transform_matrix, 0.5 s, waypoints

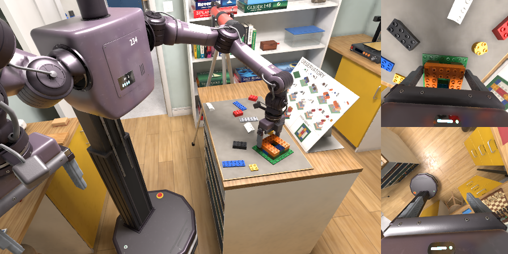R 284 -418 1248, 0 0 -100, 0 -100 0, 110. L 542 317 874, 0 0 -100, 54 84 0, 105. Base. Camera 595 -482 1557, -39 68 -62, 90 44 -8
right matrix: 1.000 0.002 -0.001 0.284 0.002 -1.000 0.000 -0.418 -0.001 0.000 -1.000 1.248; gripper: 0.110
left matrix: -0.843 0.538 0.001 0.542 0.538 0.843 0.001 0.317 0.000 0.001 -1.000 0.874; gripper: 0.105
base: 0.000 0.000 0.000

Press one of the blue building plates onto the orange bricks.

right matrix: 1.000 0.001 -0.001 0.284 0.001 -1.000 -0.001 -0.419 -0.001 0.001 -1.000 1.248
left matrix: -0.840 0.542 0.000 0.522 0.542 0.840 0.002 0.345 0.001 0.002 -1.000 0.902; gripper: 0.065
